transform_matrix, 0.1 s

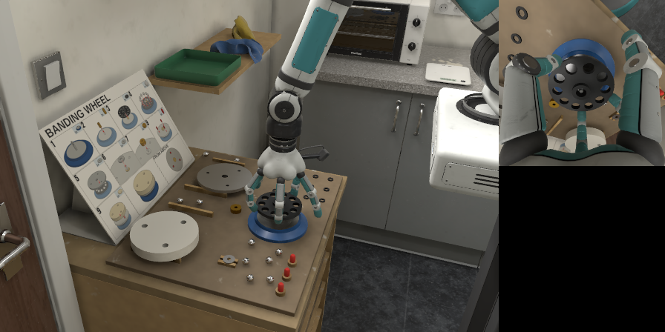R 466 101 924, 0 0 -100, 34 94 0, 101, tips 0 -60 147, 89 -29 145, 34 47 147, -34 47 147, -89 -29 145. Base. Camera 231 990 1562, 28 -81 -51, -94 -34 2
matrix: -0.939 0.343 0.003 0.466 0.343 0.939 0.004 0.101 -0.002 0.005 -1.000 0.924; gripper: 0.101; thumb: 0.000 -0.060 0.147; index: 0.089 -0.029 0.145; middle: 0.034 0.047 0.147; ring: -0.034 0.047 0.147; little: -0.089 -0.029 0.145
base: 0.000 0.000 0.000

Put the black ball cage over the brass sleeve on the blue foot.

matrix: -0.939 0.343 0.004 0.466 0.343 0.939 0.004 0.101 -0.002 0.005 -1.000 0.920; gripper: 0.086; thumb: 0.000 -0.030 0.141; index: 0.089 -0.029 0.146; middle: 0.018 0.024 0.142; ring: -0.019 0.023 0.142; little: -0.090 -0.029 0.145
